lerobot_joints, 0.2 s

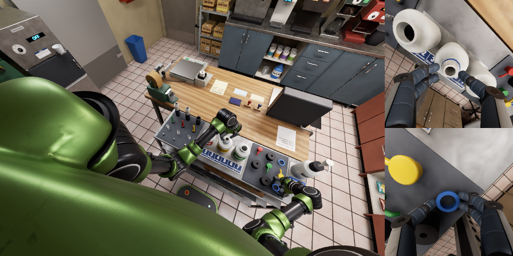R joints 37 0 85 39 -79 95, 430 -405 18, -2 -2 -100, -74 -67 2, 40, tips 0 -32 146, 12 25 147, -12 25 147. L joints -21 11 101 20 -80 149, 522 10 189, -4 3 -100, 57 -82 -5, 36, tips 0 27 145, 12 -26 146, -12 -27 146. Torso joints 832. Base. Camera 92 32 933, 44 24 -86, 48 -88 0
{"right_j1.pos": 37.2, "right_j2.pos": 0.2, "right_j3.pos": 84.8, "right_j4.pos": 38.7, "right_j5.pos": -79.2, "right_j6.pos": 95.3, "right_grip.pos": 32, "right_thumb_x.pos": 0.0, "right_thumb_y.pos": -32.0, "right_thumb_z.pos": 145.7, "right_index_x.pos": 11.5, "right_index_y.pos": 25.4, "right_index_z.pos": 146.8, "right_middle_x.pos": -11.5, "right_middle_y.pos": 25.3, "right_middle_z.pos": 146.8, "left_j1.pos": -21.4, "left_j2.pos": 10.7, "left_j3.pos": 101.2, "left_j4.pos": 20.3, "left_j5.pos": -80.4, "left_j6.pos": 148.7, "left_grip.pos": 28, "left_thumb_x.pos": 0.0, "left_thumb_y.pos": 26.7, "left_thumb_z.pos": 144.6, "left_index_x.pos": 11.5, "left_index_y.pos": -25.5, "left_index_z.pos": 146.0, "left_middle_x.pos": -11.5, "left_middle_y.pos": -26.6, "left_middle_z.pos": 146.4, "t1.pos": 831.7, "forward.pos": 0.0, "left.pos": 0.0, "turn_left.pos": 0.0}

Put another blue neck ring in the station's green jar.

{"right_j1.pos": 37.0, "right_j2.pos": -0.2, "right_j3.pos": 86.6, "right_j4.pos": 38.0, "right_j5.pos": -80.3, "right_j6.pos": 96.5, "right_grip.pos": 20, "right_thumb_x.pos": 0.0, "right_thumb_y.pos": -27.6, "right_thumb_z.pos": 144.7, "right_index_x.pos": 11.5, "right_index_y.pos": 23.2, "right_index_z.pos": 146.7, "right_middle_x.pos": -11.5, "right_middle_y.pos": 23.1, "right_middle_z.pos": 146.7, "left_j1.pos": -18.7, "left_j2.pos": 6.2, "left_j3.pos": 108.9, "left_j4.pos": 21.7, "left_j5.pos": -84.2, "left_j6.pos": 147.5, "left_grip.pos": 31, "left_thumb_x.pos": 0.0, "left_thumb_y.pos": 28.9, "left_thumb_z.pos": 145.6, "left_index_x.pos": 11.5, "left_index_y.pos": -27.2, "left_index_z.pos": 145.9, "left_middle_x.pos": -11.5, "left_middle_y.pos": -27.7, "left_middle_z.pos": 146.3, "t1.pos": 831.5, "forward.pos": -0.2, "left.pos": 0.1, "turn_left.pos": 0.0}
